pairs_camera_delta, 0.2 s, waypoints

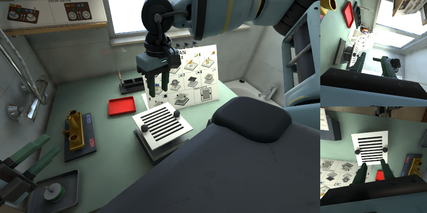R -5 -53 463, 0 73 68, -78 43 -46, 40. L -281 100 369, 47 -61 64, 0 -72 -69, 45. Base. Head -39 43. Camera 557, 0 -73 -69

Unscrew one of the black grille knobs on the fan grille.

R: position x=+19 y=+11 z=+24 rotation rx=+0.0 ry=+18.2 rz=+17.2 | L: position x=+1 y=+0 z=+0 | base forward=+0 left=+0 turn_left=+0.0
